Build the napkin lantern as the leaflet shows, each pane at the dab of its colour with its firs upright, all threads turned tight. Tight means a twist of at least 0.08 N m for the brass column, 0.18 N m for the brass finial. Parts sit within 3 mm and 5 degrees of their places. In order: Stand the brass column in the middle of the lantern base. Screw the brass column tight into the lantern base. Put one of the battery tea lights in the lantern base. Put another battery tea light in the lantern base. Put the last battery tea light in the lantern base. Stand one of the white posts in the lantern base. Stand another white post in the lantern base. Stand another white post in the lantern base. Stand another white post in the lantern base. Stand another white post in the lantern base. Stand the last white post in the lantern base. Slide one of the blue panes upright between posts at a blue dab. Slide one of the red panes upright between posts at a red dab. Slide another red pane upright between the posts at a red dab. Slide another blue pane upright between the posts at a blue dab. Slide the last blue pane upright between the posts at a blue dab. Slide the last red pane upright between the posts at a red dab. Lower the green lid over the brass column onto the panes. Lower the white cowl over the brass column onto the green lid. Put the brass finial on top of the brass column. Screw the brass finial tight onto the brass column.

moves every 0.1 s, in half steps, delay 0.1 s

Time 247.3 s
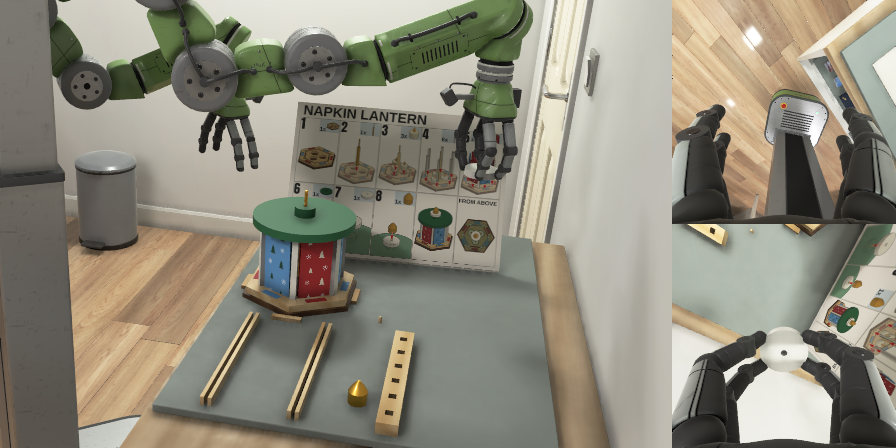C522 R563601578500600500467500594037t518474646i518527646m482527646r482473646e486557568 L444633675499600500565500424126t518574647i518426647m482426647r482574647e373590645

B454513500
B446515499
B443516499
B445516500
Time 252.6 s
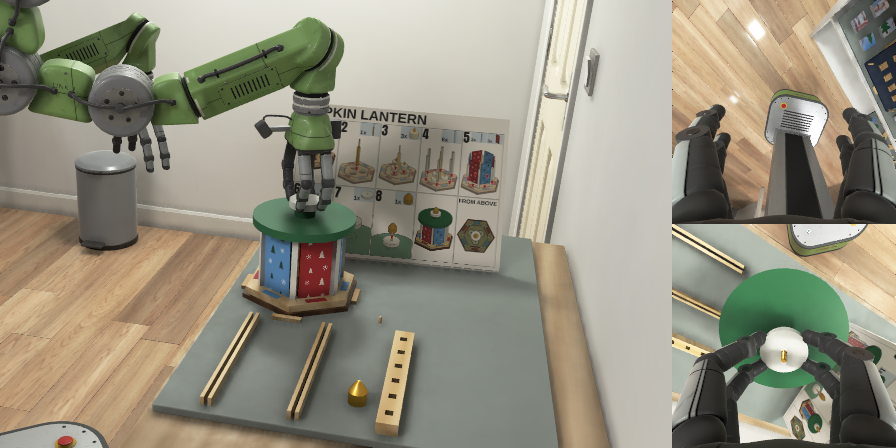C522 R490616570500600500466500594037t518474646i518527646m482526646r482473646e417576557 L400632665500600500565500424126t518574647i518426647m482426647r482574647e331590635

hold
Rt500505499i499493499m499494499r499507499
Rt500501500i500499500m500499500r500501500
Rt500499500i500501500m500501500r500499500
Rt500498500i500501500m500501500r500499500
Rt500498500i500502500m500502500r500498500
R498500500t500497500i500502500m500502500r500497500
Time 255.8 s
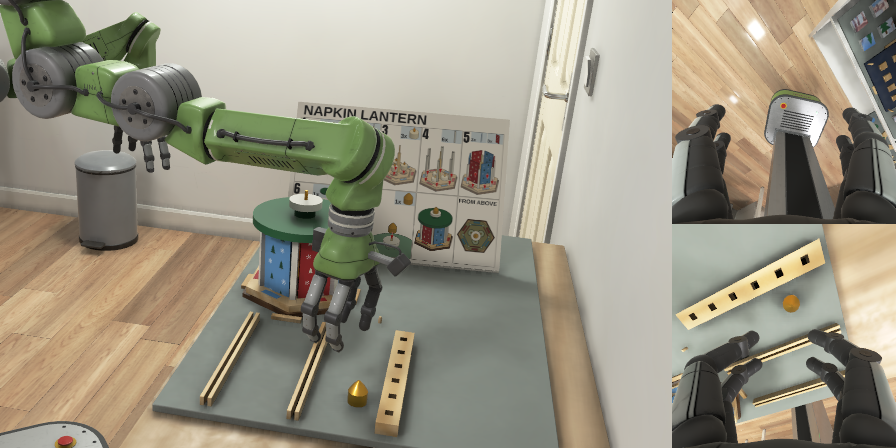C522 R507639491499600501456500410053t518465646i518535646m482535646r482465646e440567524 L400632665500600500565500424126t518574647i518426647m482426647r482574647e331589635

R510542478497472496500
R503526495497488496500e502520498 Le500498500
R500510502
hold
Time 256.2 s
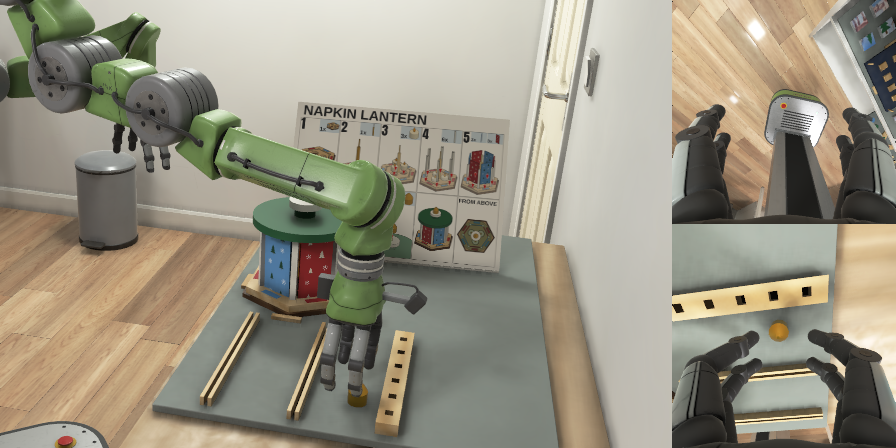C522 R509647486500600500473500404053t518465646i518535646m482535646r482465646e442569522 L400632665500600500565500424126t518574647i518426647m482426647r482574647e331589635

hold
hold
R494514509t500504500i500496500m500496500r500504500
R489528516t500510500i500490500m500490500r500510500
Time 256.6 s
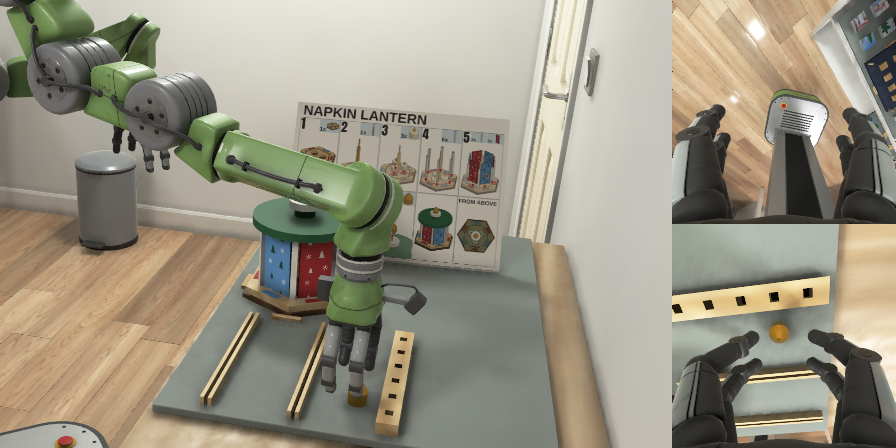C522 R509648486500600499473499404053t518465646i518535646m482535646r482465646e442570523 L400632665500600500565500424126t518574647i518426647m482426647r482574647e331589635

R490534514t500512500i500488500m500488500r500512500
R497528505t500511500i500489500m500489500r500512500
R498516500t500511500i500489500m500489500r500512500
Rt500502499i500497499m500497499r500503499
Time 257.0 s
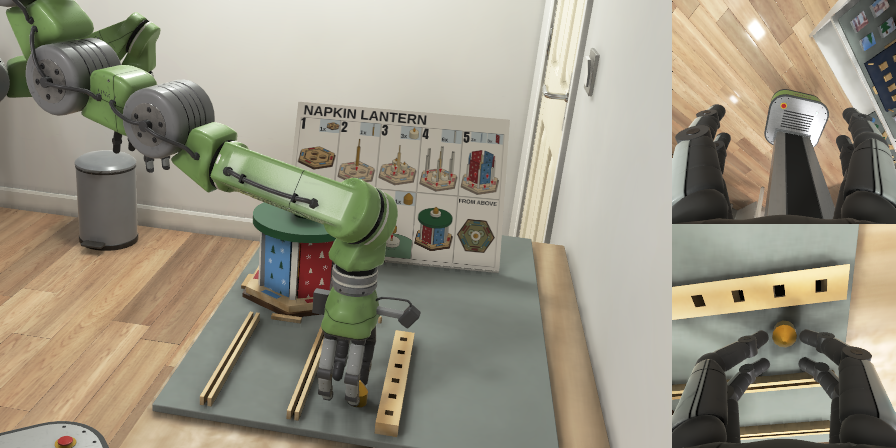C522 R508654489500600499473499404031t518477646i518524646m482524646r482476646e441572523 L400632665500600500565500424126t518574647i518426647m482426647r482574647e331589635

Rt500505498i500491497m500492497r500508497
R496498503502500500500t500509496i500486495m500488495r500512495
Rt500511496i500485495m500486495r500513495
Rt500511497i500485495m500490497r500510497
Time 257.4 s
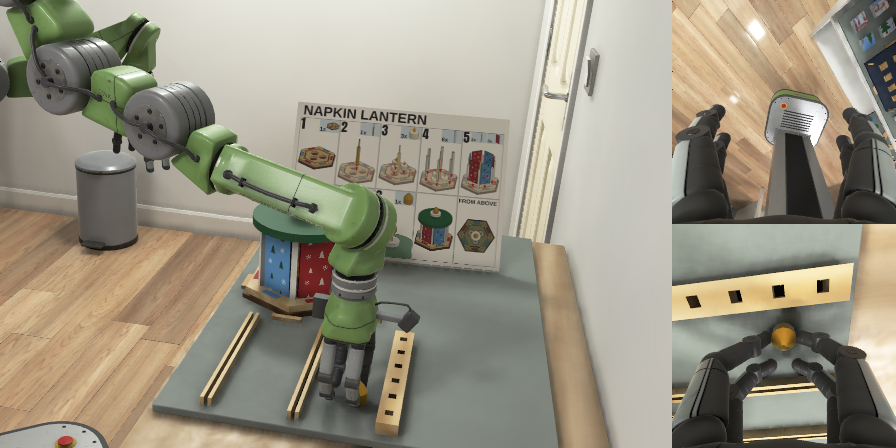C522 R508655489500600500473500404022t518481646i518519646m482514644r482486644e441573523 L400632665500600500565500424126t518574647i518426647m482426647r482574647e331589635

Rt500511497
R498496500i500485495
R498488500
R497478505500502500500
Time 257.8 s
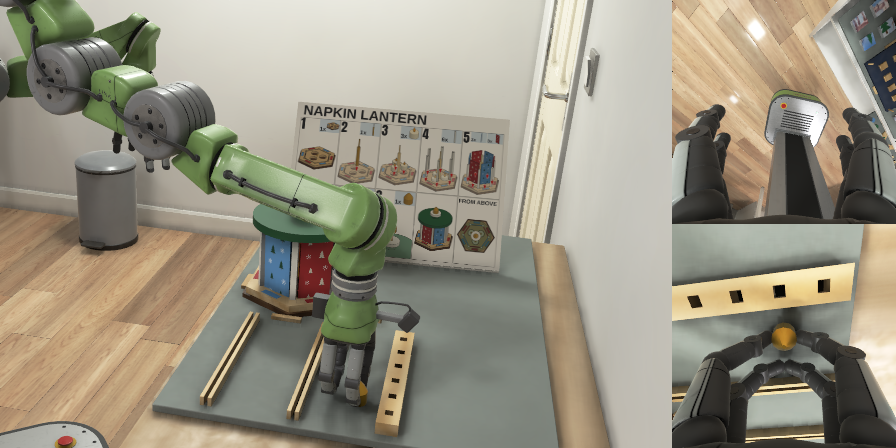C522 R508655489500600500473500404021t519482646i518519646m482507642r482493642e441572523 L400632665500600500565500424126t518574647i518426647m482426647r482574647e331589635

R497466519500506500500
R499454537500510500500
R498446553500514500500
R498442565500516500500
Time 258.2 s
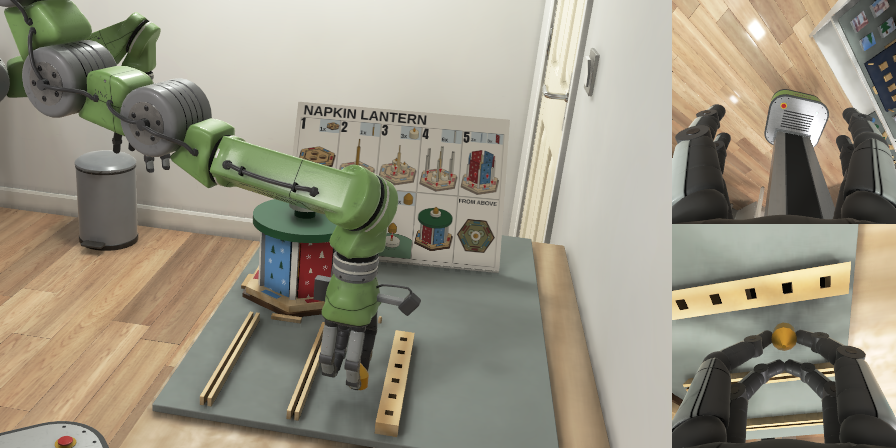C522 R508648493500600500469500405021t519482646i518519646m482507642r482493642e439572526 L400632665500600500565500424126t518574647i518426647m482426647r482574647e331589635

R498438576500518500500
R497436582500520500500
R496436588500522502500
R496434592500524502500
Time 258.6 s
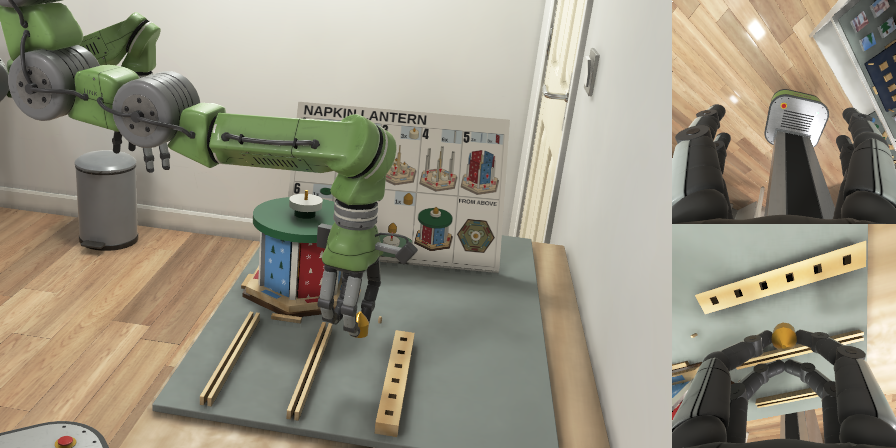C522 R508634510501600499455500411021t519482646i518519646m482507642r482493642e434571537 L400632665500600500565500424126t518574647i518426647m482426647r482574647e331589635

R495434594502524502500
R491436597502524502500
R490438599500524500500
R489442598500524500500
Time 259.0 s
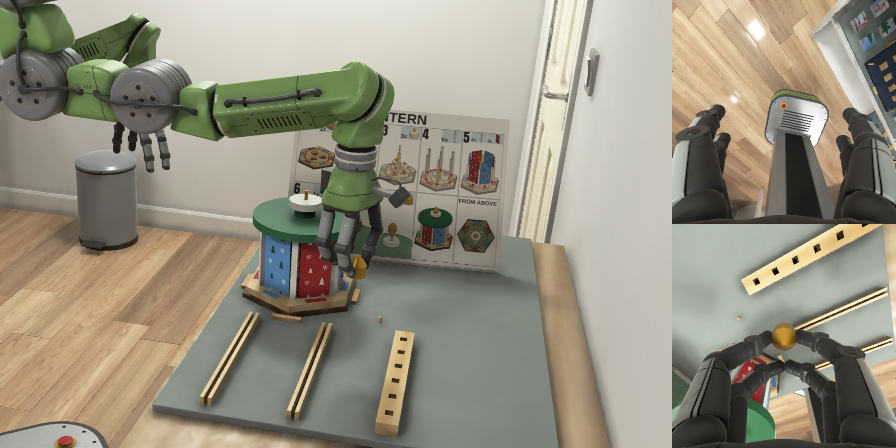C522 R507620531501600500440500420021t519482646i518519646m482507642r482493642e431568545 L400632665500600500565500424126t518574647i518426647m482426647r482574647e331589635

R485448598502524502500
R483454595502524502500
R478460591500524502500
R471466587500522502500
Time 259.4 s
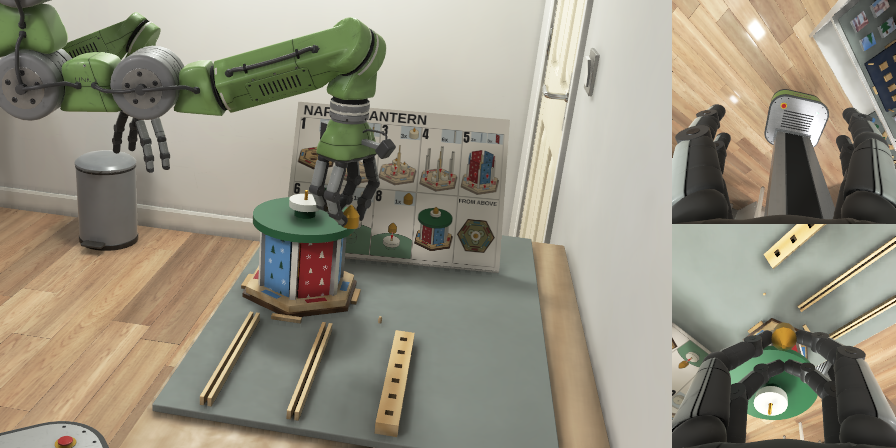C522 R504610551501600500427500432021t519482646i518519646m482507642r482493642e428565553 L400632665500600500565500424126t518574647i518426647m482426647r482574647e331589635

R466474581502520500500
R458482573502518500500
R452490560500516502500
R450494548500512502500
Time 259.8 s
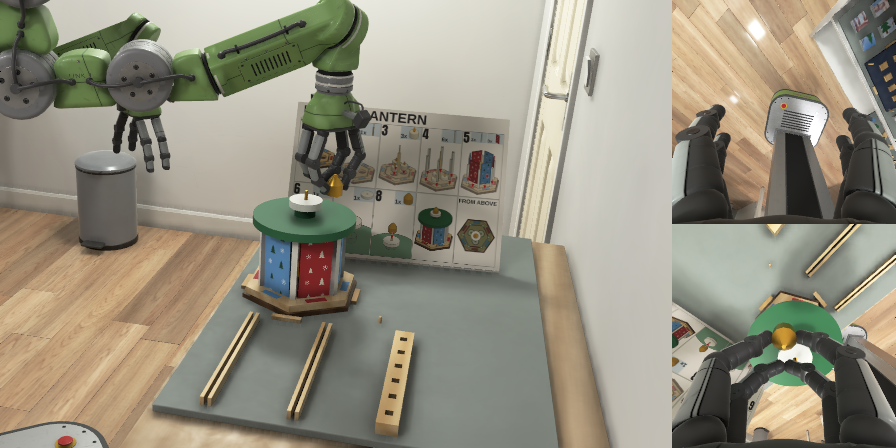C522 R496605568501600500417501444021t519482646i518519646m482507642r482493642e422565558 L400632665500600500565500424126t518574647i518426647m482426647r482574647e331589635

R455494531500508500500
R466494512500504500500
R480500504
R492506499
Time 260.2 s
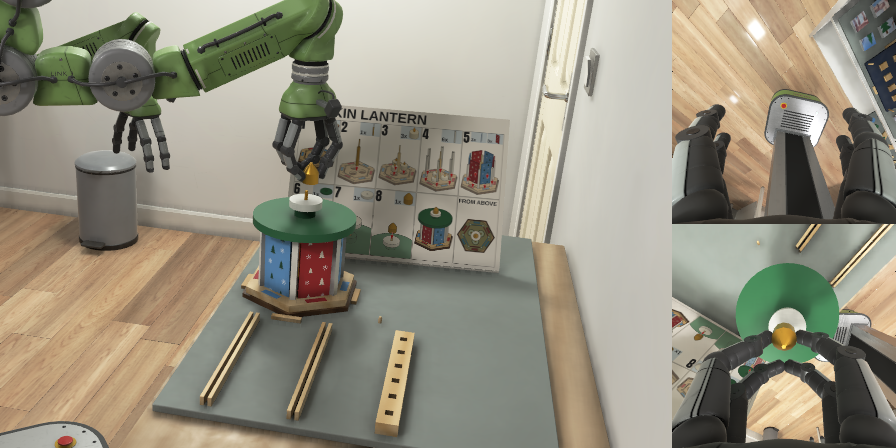C522 R489604574501600499414501448021t519482646i518519646m482507642r482493642e417566559 L400632665500600500565500424126t518574647i518426647m482426647r482574647e331589635

R498506498500500502500
R500506498
hold
R498502500
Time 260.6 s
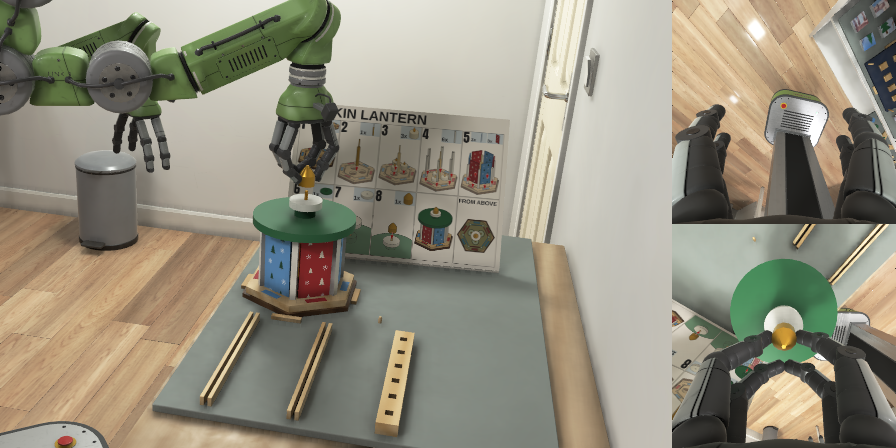C522 R488606574500600500414500448021t519482646i518519646m482507642r482493642e416567558 L400632665500600500565500424126t518574647i518426647m482426647r482574647e331589635

hold
hold
R498500500
hold
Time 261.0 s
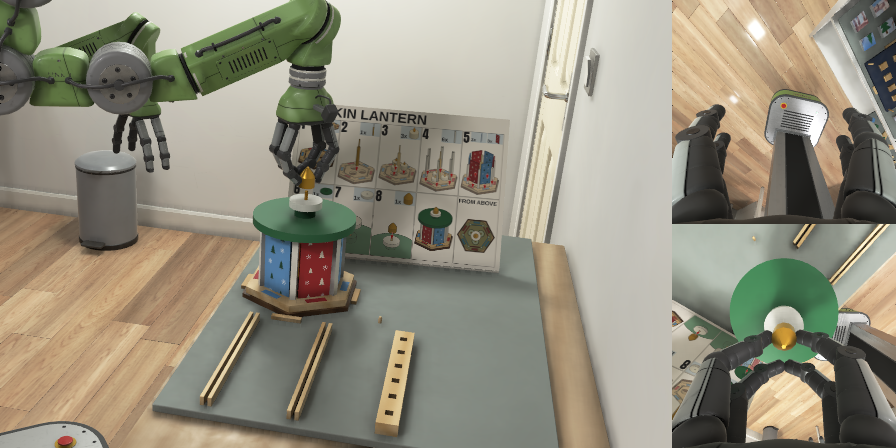C522 R488606574500600500414500448021t519482646i518519646m482507642r482493642e416567559 L400632665500600500565500424126t518574647i518426647m482426647r482574647e331589635

hold
hold
R498500498
R500504498
R500508500
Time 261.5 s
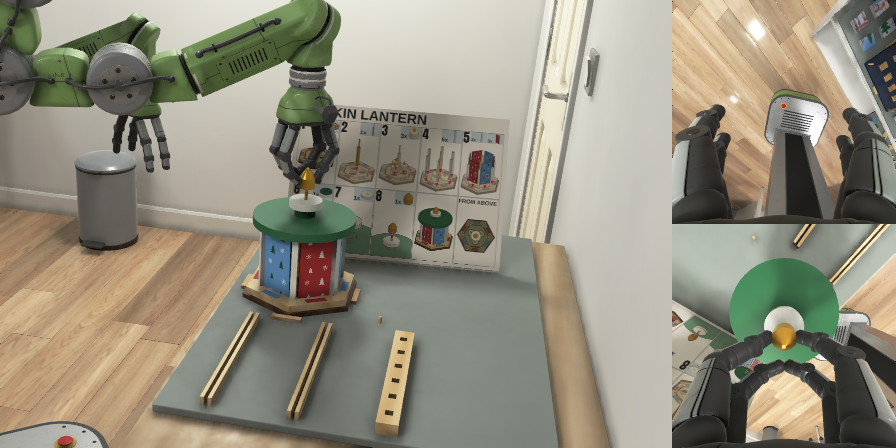C522 R488607574500600500414500448021t519482646i518519646m482507642r482493642e416568558 L400632665500600500565500424126t518574647i518426647m482426647r482574647e331589635

R498508500
R498510500
R498510498
R498510498
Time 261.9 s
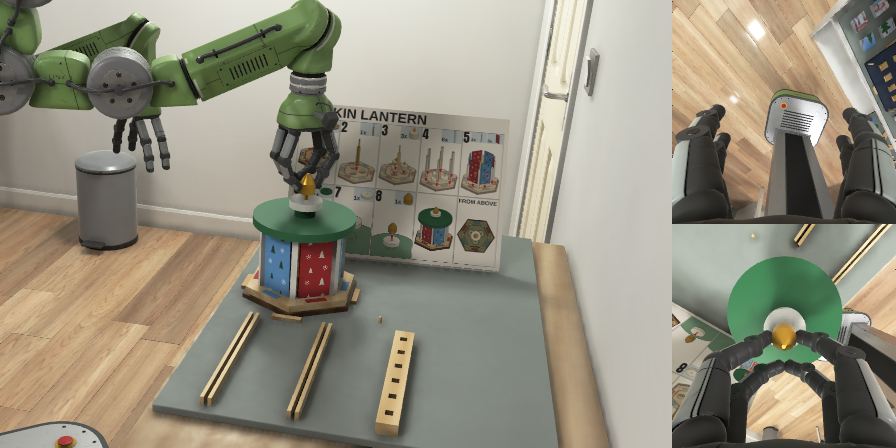C522 R488609574500600500414500448021t519482646i518519646m482507642r482493642e416569558 L400632665500600500565500424126t518574647i518426647m482426647r482574647e331589635

R498510500
R498510500
R498506500
hold
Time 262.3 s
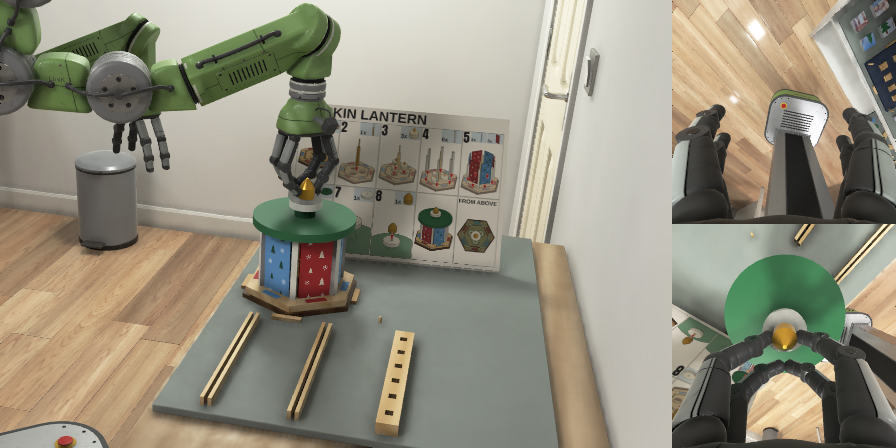C522 R488611574500600500414500448021t519482646i518519646m482507642r482493642e416571558 L400632665500600500565500424126t518574647i518426647m482426647r482574647e331589635

hold
R502502500500524500500
R504500501502550500500
R509500502502576500500
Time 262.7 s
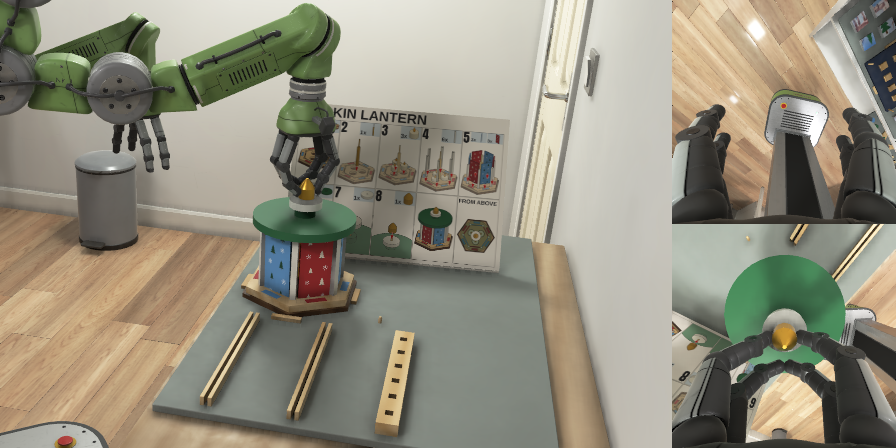C522 R489611574500600500409500459021t518482646i518519646m482507642r482493642e416571559 L400632665500600500565500424126t518574647i518426647m482426647r482574647e331589635

R513500502500596500500e515504503
R514500499500608500500e514494501
R513500496500612500500e514494499
R513500492502614500500e512498500
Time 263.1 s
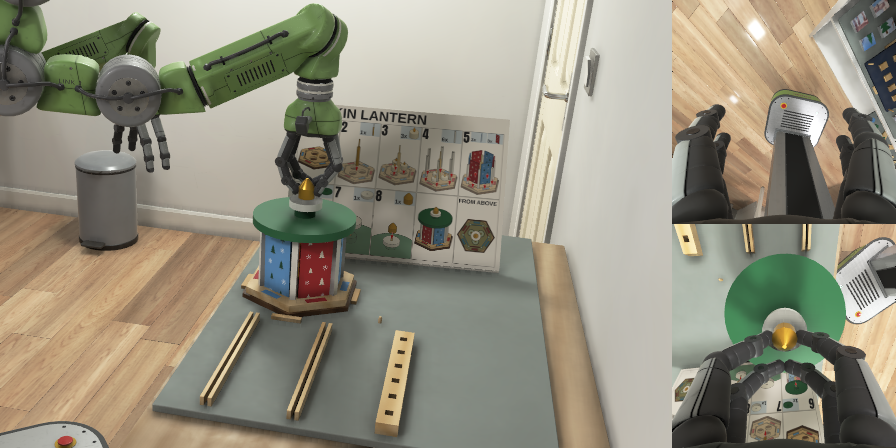C522 R492611574500600500408500539021t518482646i518519646m482507642r482493642e420572559 L400632665500600500565500424126t518574647i518426647m482426647r482574647e331588635

R512500490502614500500e510498498
R508500486500612500500e508496497
R505500485500612500500e506498497
R503500485500612500500e503502495
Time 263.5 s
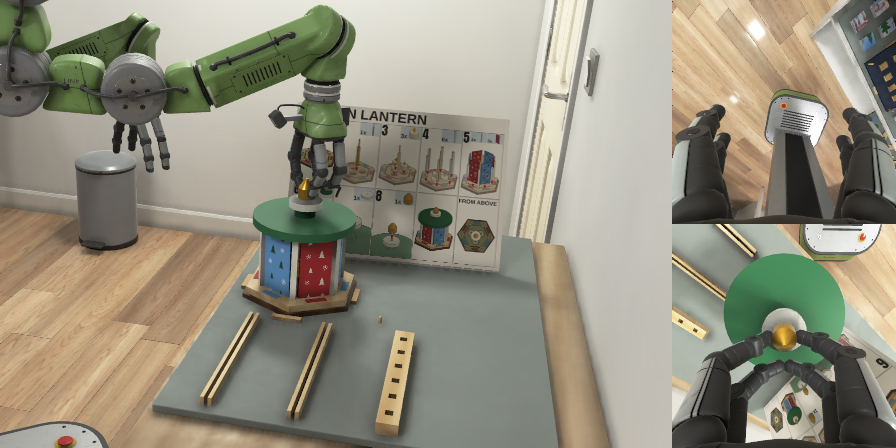C522 R494611571500600500468500595021t518482646i518519646m482507642r482493642e422571558 L400632665500600500565500424126t518574647i518426647m482426647r482574647e331588635

R499500484500612500500e499504494
R495500485500612498500e495504495
R493500485500612498500t500511495i500485495e493504493
R489500486500614500500e491504494
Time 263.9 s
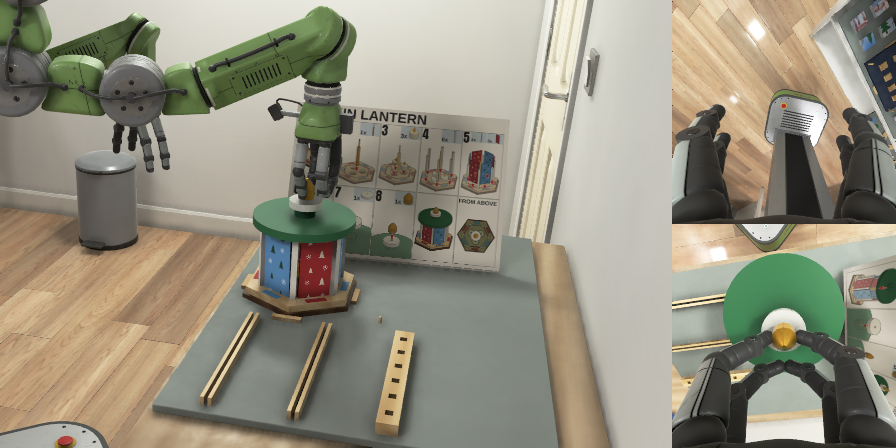C522 R494611568500600500549500587021t518482646i518519646m482507642r482493642e421572557 L400632665500600500565500424126t518574647i518426647m482426647r482574647e331588635

R488500488502614500500e489506494
R484500491500612498500e487508496
R482500493500612500500e485508497
R481500497500612500500e486506499
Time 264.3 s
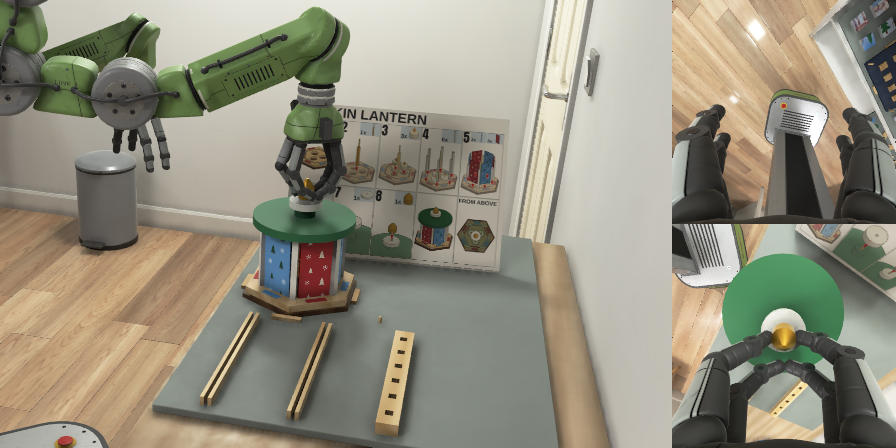C522 R491611566500600500598500522021t518482646i518519646m482507642r482493642e418573556 L400632665500600500565500424126t518574647i518426647m482426647r482574647e331589635

R482500499500612500500e486508499 Le500498500
R484500503500602500500
R487500504500590500500
R489500504500570500500
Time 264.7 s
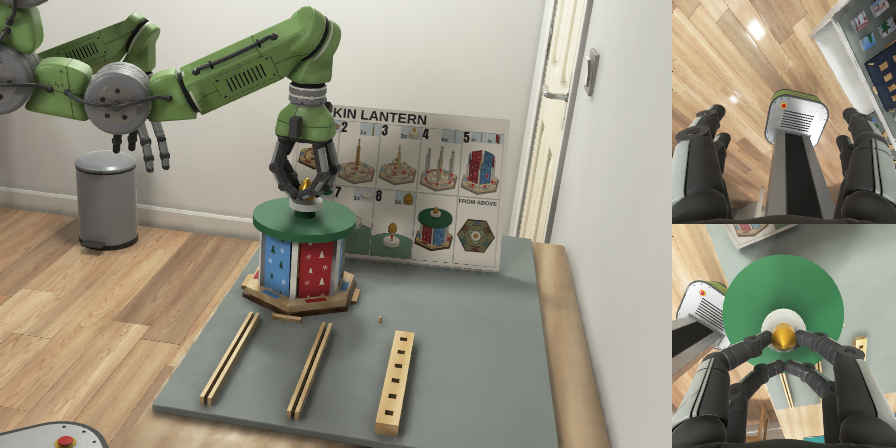C522 R488611566500600500586500449021t518482646i518519646m482507642r482493642e416576556 L400632665500600500565500424126t518574647i518426647m482426647r482574647e331588635

R492500503500548500500
R496500503500524500500
R498500500500508500500
hold
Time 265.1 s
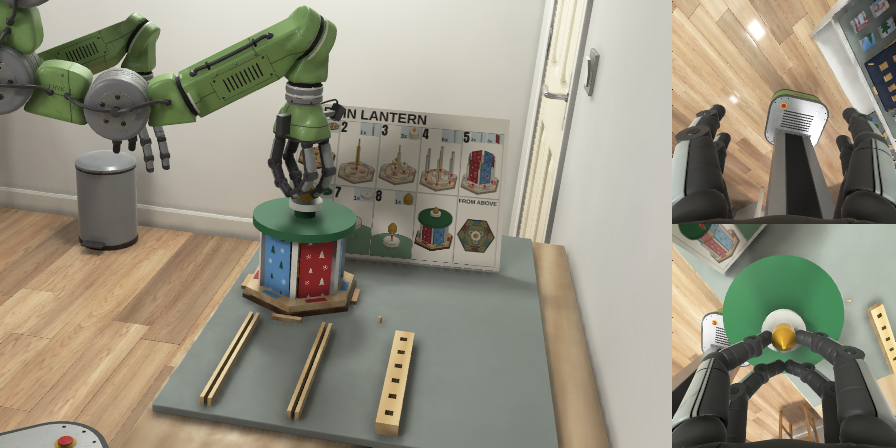C522 R487611567500600500572500431021t518482646i518519646m482507642r482493642e416577556 L400632665500600500565500424126t518574647i518426647m482426647r482574647e331588635

hold
Rt500506498i500493498m500499500r500501500
R498498498t500501500i500499500m500499500r500501500
Rt500499500i500501500m500501500r500499500
R498498500500496500500t500498500i500501500m500502500r500498500e498488500 Le502508502
R502498498500476500500t500498500i500502500m500503500r500497500e498486500
R505498495500450500500t500498500i500503500m500503500r500497500
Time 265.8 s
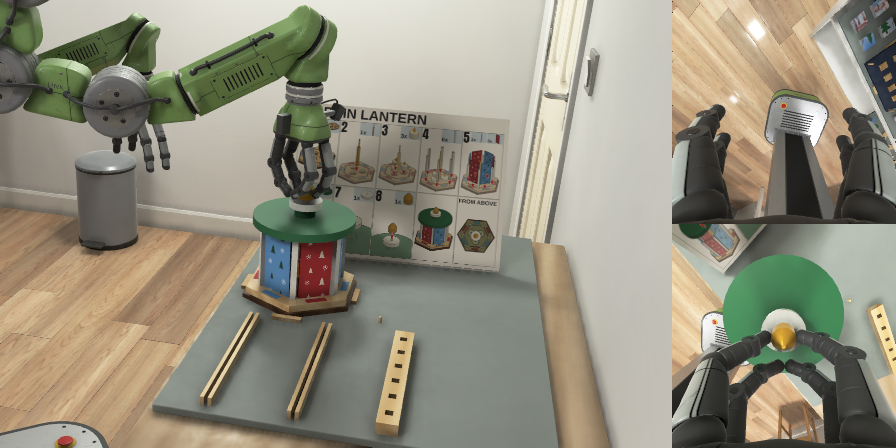C522 R487611567500600500577500436026t518479646i518521646m482509642r482491642e416575556 L400632665500600500565500424126t518574647i518426647m482426647r482574647e331589635

R509498494500422500500t500493500i500508500m500513502r500486502
R511498494500400500500t500494500i500506500m500515503r500485503
R516498497500388500500m500514503r500486503
R516498501500384500500i500502500m500509502r500491502
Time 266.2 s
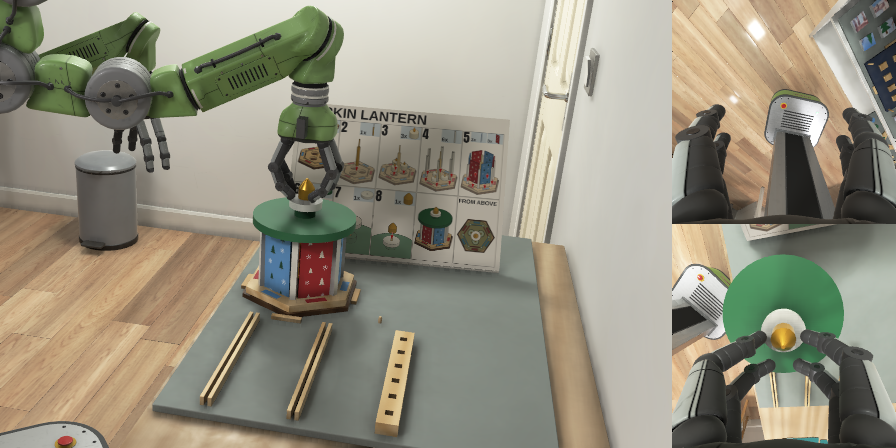C522 R490611566500600500600500500038t518473646i518527646m482522645r482477645e417571556 L400632665500600500565500424126t518574647i518426647m482426647r482574647e331589635

R515498505500382498500
R514498508500382498500m500503501r500497501e511492504
R510498510500384500500e513496504
R508498513500384500500e511494506
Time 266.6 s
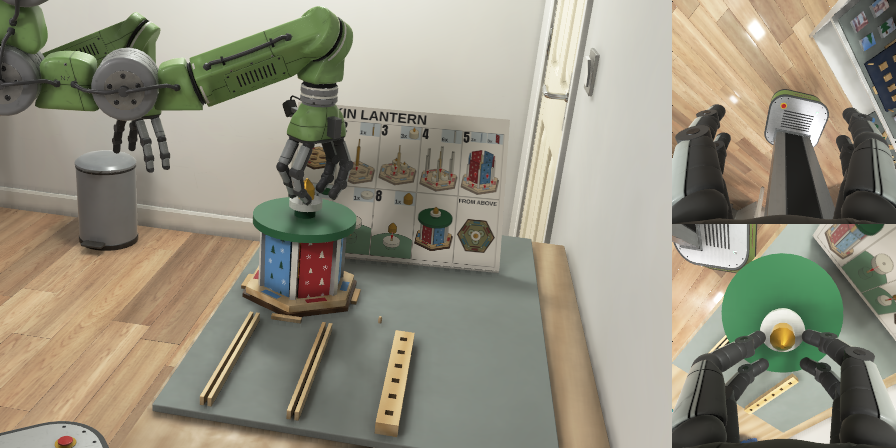C522 R493611567500600500571500570040t518472646i518528646m482527646r482473646e419569557 L400632665500600500565500424126t518574647i518426647m482426647r482574647e331589635

R505498515500382500500e507496507
R501498518500382500500e505498507
R497498519500382500500e501498506
R493498516500384500500e497500505
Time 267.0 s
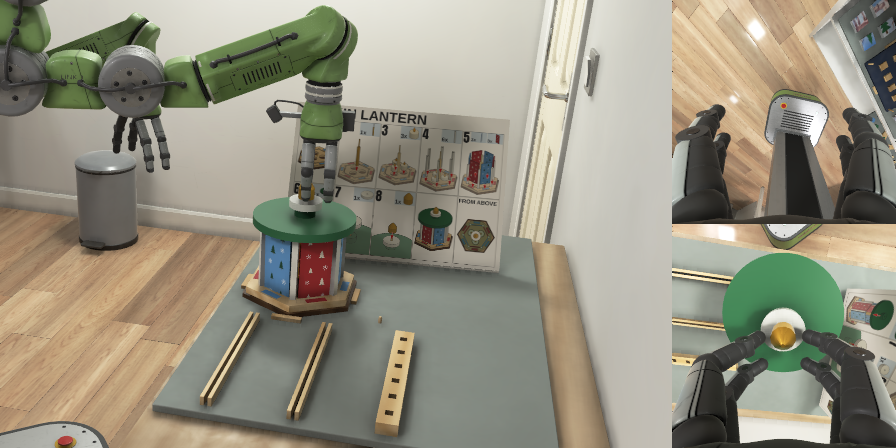C522 R495611571500600500491500600040t518472646i518528646m482528646r482472646e421568558 L400632665500600500565500424126t518574647i518426647m482426647r482574647e331589635

R488498514500384500500e495502505
R486498515500382500500e492504503
R484498511500382500500e490506502
R483498507500382500500e488508500
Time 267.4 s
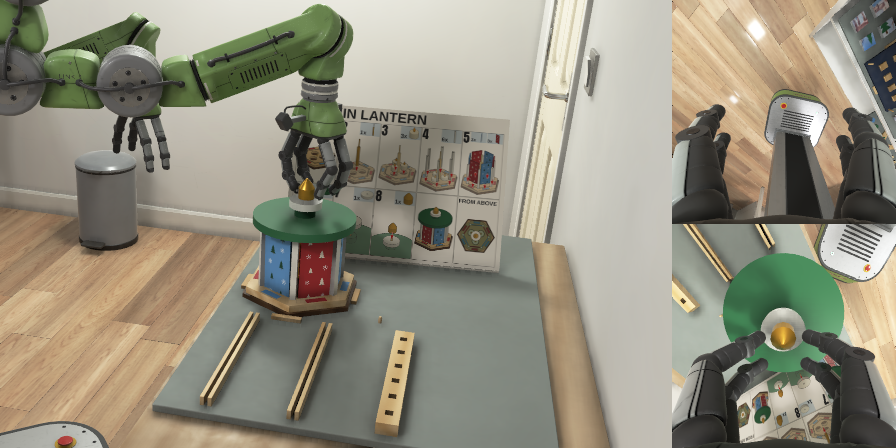C522 R492611574500600500412500548040t518472646i518528646m482528646r482472646e419569559 L400632665500600500565500424126t518574647i518426647m482426647r482574647e331589635

R480498504500382500500e488510500 Le500500500
R480498500500384500500e487512498 Le500498500
R481500495500384500500e485508497
R482500493500382500500e485502495
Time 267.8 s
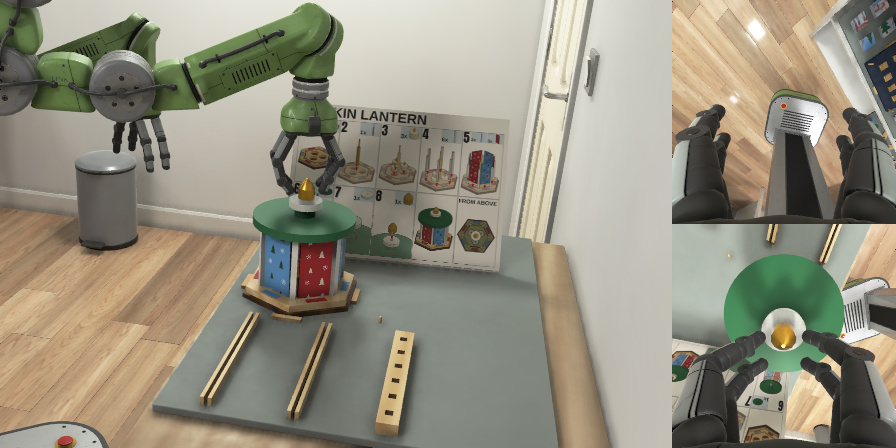C522 R488611574500600500407500464040t518472646i518528646m482528646r482472646e416571558 L400632665500600500565500424126t518574647i518426647m482426647r482574647e331589635

R484498489500382500500e489506496 Le500498500
R487498486500384500500e489506494
R491500485500394500500e493506495 Le500498500
R494498487500406500500e495502497 Le502506502
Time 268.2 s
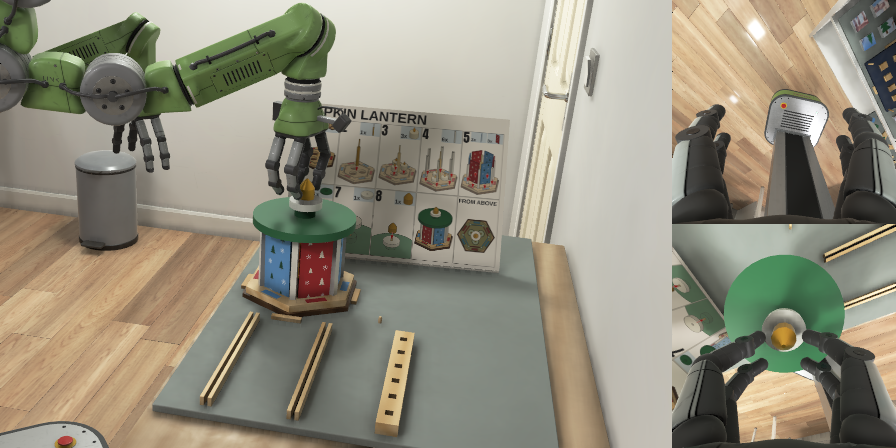C522 R486611572500600500465500406040t518472646i518528646m482528646r482472646e414572557 L400632665500600500565500424126t518574647i518426647m482426647r482574647e331589635

R496498489500428500500e497498496
R497498492500450500500
R497498496500472500500
hold
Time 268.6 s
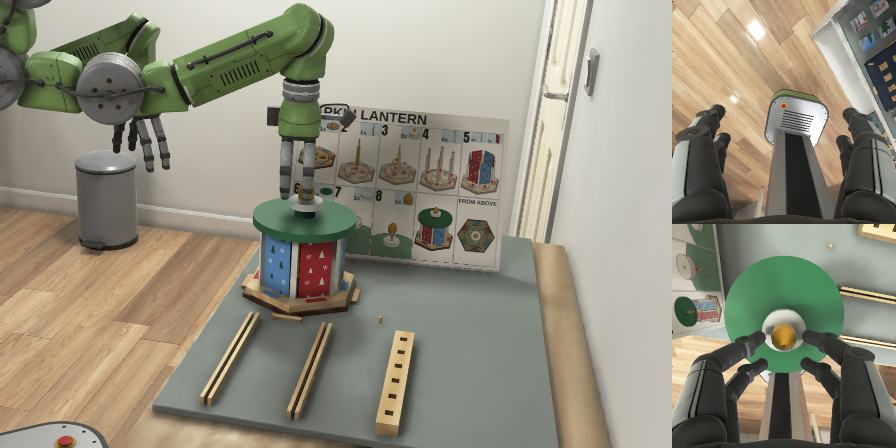C522 R486611570500600500504500400040t518472646i518528646m482528646r482472646e413571557 L400632665500600500565500424126t518574647i518426647m482426647r482574647e331589635

hold
R498502498t500502500i500498500m500498500r500502500
Rt500507500i500492500m500492500r500508500
R498502500t500511500i500489500m500489500r500512500
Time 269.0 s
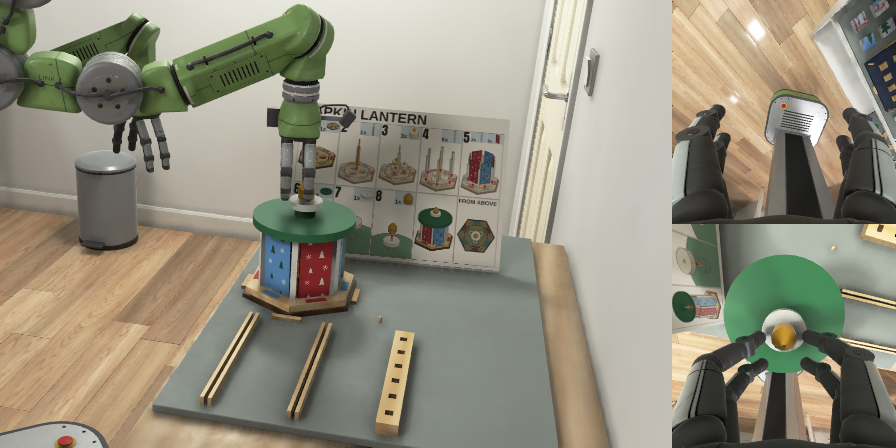C522 R486611570500600500506500400038t518473646i518527646m482527646r482473646e413571557 L400632665500600500565500424126t518574647i518426647m482426647r482574647e331589635

Rt500510500i500489500m500490500r500511500
Rt500503500i500495499m500495499r500505499
Rt500506497i500490496m500491496r500508496
Rt500510495i500484493m500487494r500513494
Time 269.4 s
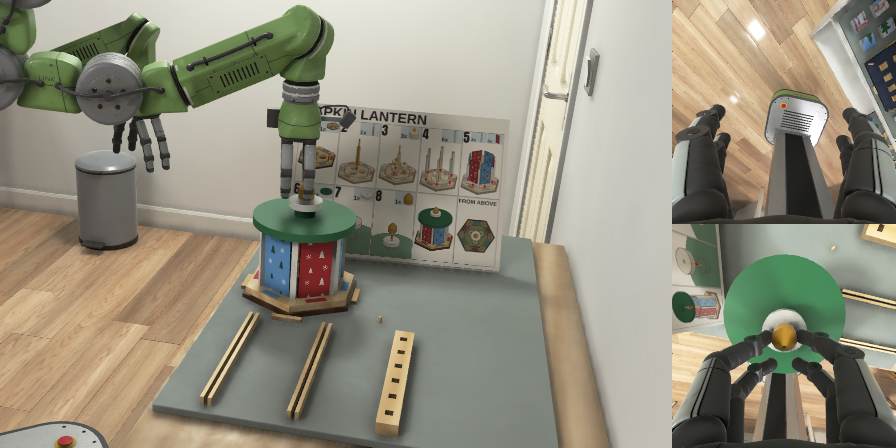C522 R486612570500600500505500400022t518481646i518520646m482515645r482485645e413571557 L400632665500600500565500424126t518574647i518426647m482426647r482574647e331589635

R498498500500504500500t500510496r500511495
R498498502500522500500t500511496i500484494m500492497r500508497e507514503 Le500498500
R499498506500546500500m500496499r500504499
R502496512500574498500
